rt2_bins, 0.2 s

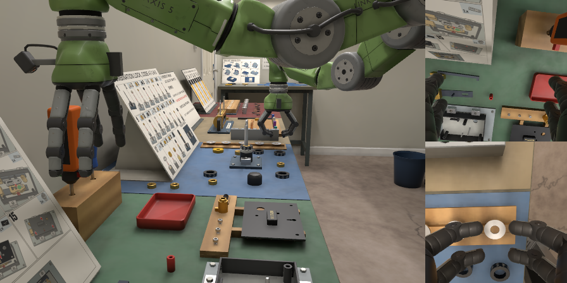R 440 -372 38, 0 0 -100, -88 -47 0, 28, tips 18 -22 131, 18 22 131, -18 22 131, -18 -22 131. L 344 435 178, 0 0 -100, 54 -84 0, 126, tips 18 74 147, 18 -74 147, -18 -74 147, -18 74 147. Base. Camera -80 744 306, 56 -80 -23, -82 -58 -1

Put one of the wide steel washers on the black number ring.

0 128 129 120 128 128 128 199 128 128 128 128 128 128 128 128 128 128 128 128 128 128 128 128 128 128 0 128 128 128 128 128 128 128 128 128 128 128 128 128 128 128
